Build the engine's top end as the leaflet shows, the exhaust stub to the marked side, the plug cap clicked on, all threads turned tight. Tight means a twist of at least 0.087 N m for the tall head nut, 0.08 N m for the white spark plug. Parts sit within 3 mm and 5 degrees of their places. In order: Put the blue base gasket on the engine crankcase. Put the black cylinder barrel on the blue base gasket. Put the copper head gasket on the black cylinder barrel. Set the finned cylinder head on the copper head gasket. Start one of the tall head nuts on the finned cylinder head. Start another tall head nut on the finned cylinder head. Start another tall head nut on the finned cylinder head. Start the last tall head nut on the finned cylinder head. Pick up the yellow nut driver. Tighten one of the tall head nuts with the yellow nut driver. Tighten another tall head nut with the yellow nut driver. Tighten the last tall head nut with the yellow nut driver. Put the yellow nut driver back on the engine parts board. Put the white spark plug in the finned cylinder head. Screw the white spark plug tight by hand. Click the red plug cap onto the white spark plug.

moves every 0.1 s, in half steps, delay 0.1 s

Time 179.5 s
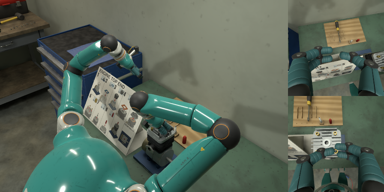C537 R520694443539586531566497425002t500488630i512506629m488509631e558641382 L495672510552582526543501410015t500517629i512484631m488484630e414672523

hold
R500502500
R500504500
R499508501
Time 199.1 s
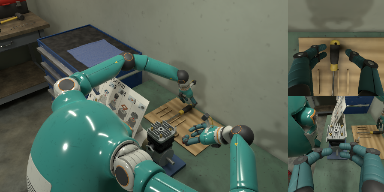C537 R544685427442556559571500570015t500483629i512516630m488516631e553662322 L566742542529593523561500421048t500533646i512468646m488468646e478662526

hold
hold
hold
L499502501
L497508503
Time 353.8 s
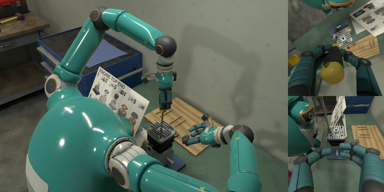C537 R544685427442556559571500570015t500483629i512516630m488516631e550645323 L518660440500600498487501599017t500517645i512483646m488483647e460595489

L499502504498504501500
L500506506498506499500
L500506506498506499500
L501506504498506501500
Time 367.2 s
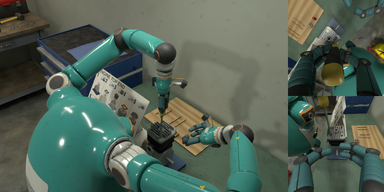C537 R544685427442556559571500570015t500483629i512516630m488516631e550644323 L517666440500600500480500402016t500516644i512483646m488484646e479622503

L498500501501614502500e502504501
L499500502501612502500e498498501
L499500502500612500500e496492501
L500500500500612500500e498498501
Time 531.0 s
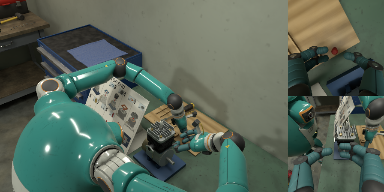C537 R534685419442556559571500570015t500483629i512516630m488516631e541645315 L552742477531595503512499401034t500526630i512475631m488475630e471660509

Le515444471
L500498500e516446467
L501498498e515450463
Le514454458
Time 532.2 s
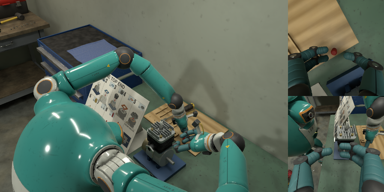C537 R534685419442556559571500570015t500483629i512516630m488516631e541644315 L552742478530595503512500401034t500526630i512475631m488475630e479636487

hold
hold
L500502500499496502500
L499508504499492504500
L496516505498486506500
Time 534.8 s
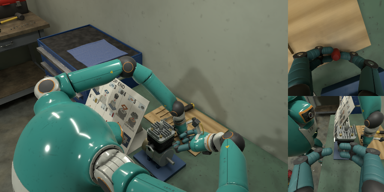C537 R534685419442556559571500570015t500483629i512516630m488516631e541645315 L551754479524597506523500403015t500517630i512486631m488486630e481647489

Lt500500499i500501499m500501500
Lt500497498i500503498m500501499
Lt500493497i500506498m500503498
Lt500492496i500507497m500505497
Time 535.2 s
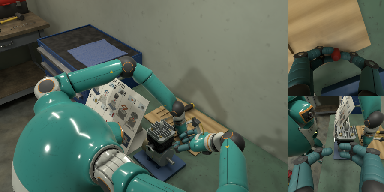C537 R534685419442556559571500570015t500483629i512516630m488516631e541645315 L551754479524597506524500403012t500517629i512487631m488489631e481647489

hold
Lt500493497i500507497m500506497
hold
hold
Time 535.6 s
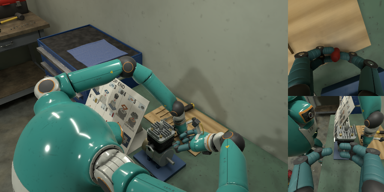C537 R534685419442556559571500570015t500483629i512516630m488516631e541645315 L551754479524597506524500403010t500515629i512488631m488489630e481647489

L500496500
L500490500
L500478500
L500462500
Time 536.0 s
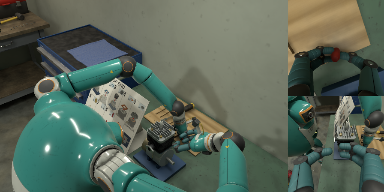C537 R534685419442556559571500570015t500483629i512516630m488516631e541645315 L551753479524597506523500403010t500515629i512488631m488489631e481647489

L499436498
L494414492500502500500
L484402485500508500500
L474402476499512502500m500507496
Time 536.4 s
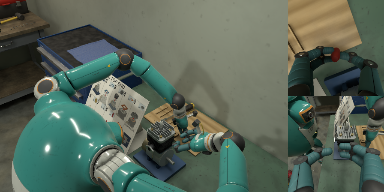C537 R534685419442556559571500570015t500483629i512516630m488516631e541645315 L551740478524597506523500403009t500515629i512488631m488489631e478637490

L465406469499516502500
L463408464499518502500
L461408463499520502500e455430503
L459410463498520501500
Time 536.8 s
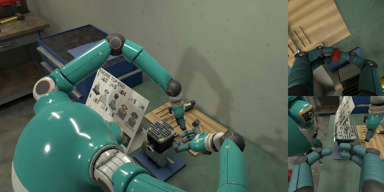C537 R534685419442556559571500570015t500483629i512516630m488516631e541645315 L544720472525597503512500401009t500515629i512488631m488489631e470621492

L459410463498518501500
L459410463500518500500
L458412460500520500500
L454416457499520502500
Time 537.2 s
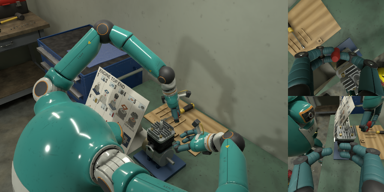C537 R534685419442556559571500570015t500483629i512516630m488516631e541644315 L535700465525597499498500400009t500515629i512488631m488489631e459608493

L449424454499518502500e453458497
L448436451499516502500e454460493
L452464457499512502500e466472494
L463490464499508502500e481484494
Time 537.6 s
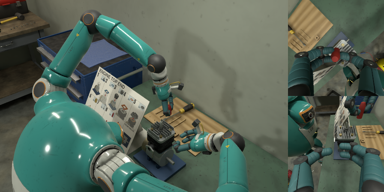C537 R534685419442556559571500570015t500483629i512516630m488516631e541644315 L525683455525597496484500401009t500515629i512488631m488489631e449599492

L476504476e492490493
L487506486
L495504494
hold
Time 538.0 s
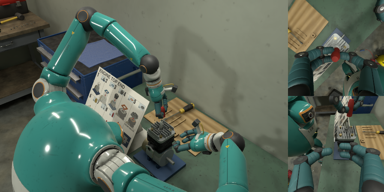C537 R534685419442556559571500570015t500483629i512516630m488516631e541645315 L519682450524597495481500402009t500515629i512488631m488489631e446596491

L500500500
Lm500507495
L500500500t500492497i500508496m500509494
L500502500501500502500t500488494i500511494m500512492
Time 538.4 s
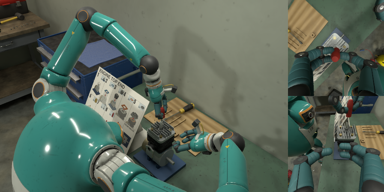C537 R534685419442556559571500570015t500483629i512516630m488516631e541645315 L518683449524597495481500402009t500515629i512488631m488489630e447596491

L498506501504500507500i500512494
L499510502509500513500t500487493m500513492
L499514502511500514500
L499512502506500508500
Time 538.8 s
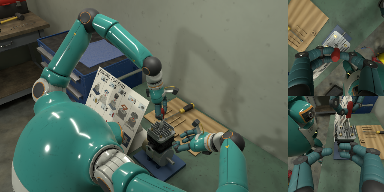C537 R534685419442556559571500570015t500483629i512516630m488516631e541645315 L518684450517599499480503402009t500515629i512488631m488489630e449597489

L499508502
hold
hold
hold
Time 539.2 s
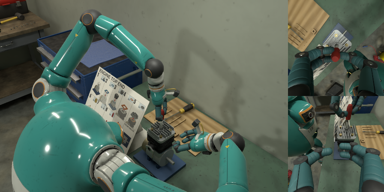C537 R534685419442556559571500570015t500483629i512516630m488516631e541645315 L518686450515599501480504402009t500515629i512488631m488490631e451598488

hold
L500502500
L500504500
L500506500
L500508500
L500510500
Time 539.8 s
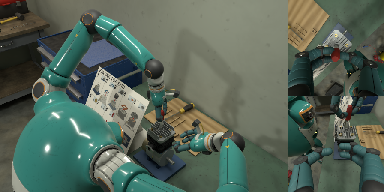C537 R534685419442556559571500570015t500483629i512516630m488516631e541645315 L518687450515599501480504402009t500515629i512488631m488490631e451598488

L500512500
L500512500
L500512500
L500510500
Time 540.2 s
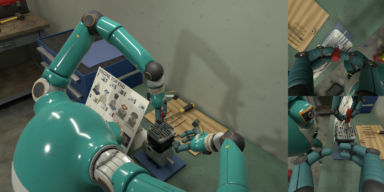C537 R534685419442556559571500570015t500483629i512516630m488516631e541645315 L518689450515599501480504402009t500515629i512488631m488490631e452599488

L500510500
L500508500
hold
L500502500m500513490
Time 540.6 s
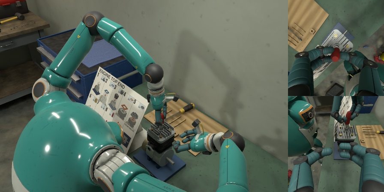C537 R534685419442556559571500570015t500483629i512516630m488516631e541645315 L518691450515599501480504402009t500515630i512488631m488490631e453599488

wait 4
L500502500
L500506500
L500508500
L500510500
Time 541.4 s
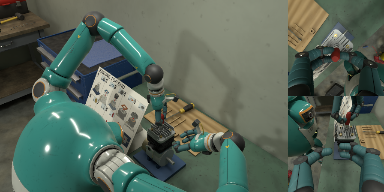C537 R534685419442556559571500570015t500483629i512516630m488516631e541645315 L518692450515599501480504402009t500515629i512488631m488490630e453599488

L500512500
L500512500e504500493
L500512500
L500516500
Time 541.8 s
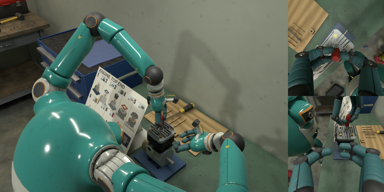C537 R534685419442556559571500570015t500483629i512516630m488516631e541645315 L518693450515599501480504402009t500515629i512488631m488489630e454600487

L500516500
hold
hold
R502500501 L502500501
hold
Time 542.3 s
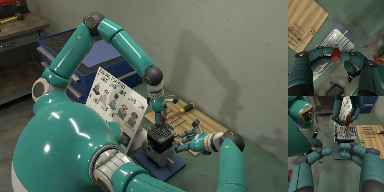C537 R534686419442556559571500570015t500483629i512516630m488516631e541645315 L518694450516599501480504402009t500515629i512488631m488489629e454600487

hold
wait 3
L500500500
L500498500
L500496500
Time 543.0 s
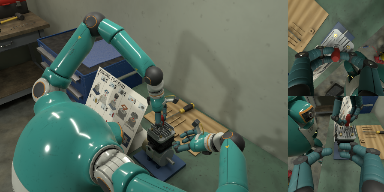C537 R534685419442556559571500570015t500483629i512516630m488516631e541645315 L518694450515599501480504402009t500515629i512488631m488489630e454600487

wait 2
L500496500t500494497i500507497m500507496
Lt500500499i500501500m500501500
Lt500502500i500498500m500498500
Lt500503500i500497500m500497500
Lt500503500i500496499m500495500
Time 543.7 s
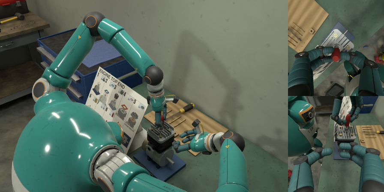C537 R534685419442556559571500570015t500483629i512516630m488516631e541645315 L518693450515599501480504402011t500517630i512487632m488489630e454599487

L500500500t500507499i500491499m500491500
Lt500511501i500487499m500486500
Lt500509501
Lt500505501i500494500
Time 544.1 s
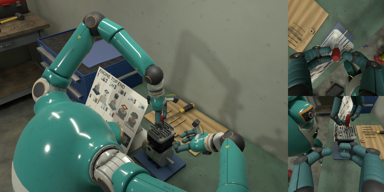C537 R534685419442556559571500570015t500483629i512516630m488516631e541645315 L518693450515599501480504402028t500524630i512479631m488480630e454599487

Lt500501500i500498500
Lt500500499
hold
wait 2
R507500492t500496500i500505500m500504500e497500497 L500490500
